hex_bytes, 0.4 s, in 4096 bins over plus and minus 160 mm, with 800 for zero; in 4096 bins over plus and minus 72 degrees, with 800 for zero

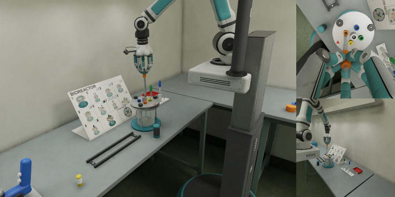R -34 310 1167, 1 100 1, 50 -1 87, 13, tips 0 -14 146, 14 -4 146, 9 12 146, -9 12 146, -14 -5 146. Base. Camera 673, -1 38 92, 100 4 0

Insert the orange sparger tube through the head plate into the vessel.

8017F0845800800800FFF800800800800800800800800800800800800800800800800800800
